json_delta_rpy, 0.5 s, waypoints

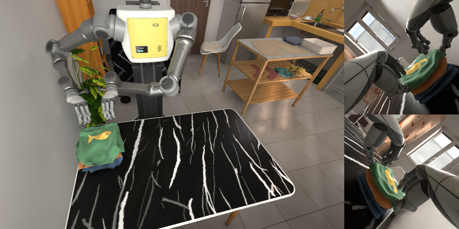R 421 -385 857, 58 5 -81, 68 53 51, 26, tips 15 30 134, 25 72 135, 7 72 135, -12 72 132. L 412 -262 857, 58 5 -81, -80 18 -57, 25, tips 15 -30 134, 25 -72 135, 7 -71 135, -11 -72 131. Base. Camera 1094 -113 1461, -71 20 -67, 23 97 4

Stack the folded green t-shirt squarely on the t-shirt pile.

{"right": {"position": {"x": -6.9, "y": -1.3, "z": 26.2}, "rotation": {"roll": -0.4, "pitch": 2.8, "yaw": 0.0}, "thumb": {"thumb_x": -0.2, "thumb_y": -0.5, "thumb_z": -0.2}, "index": {"index_x": 0.0, "index_y": -0.2, "index_z": 0.0}, "middle": {"middle_x": -0.2, "middle_y": 0.7, "middle_z": -0.1}, "ring": {"ring_x": 0.0, "ring_y": 0.1, "ring_z": 0.0}}, "left": {"position": {"x": -7.0, "y": -1.0, "z": 25.0}, "rotation": {"roll": -0.4, "pitch": 2.8, "yaw": -0.1}, "grip": 0.25, "thumb": {"thumb_x": 0.1, "thumb_y": 1.1, "thumb_z": -0.2}, "index": {"index_x": 0.0, "index_y": -0.2, "index_z": 0.0}, "middle": {"middle_x": 0.0, "middle_y": -0.2, "middle_z": 0.0}, "ring": {"ring_x": 0.0, "ring_y": -0.2, "ring_z": 0.0}}}
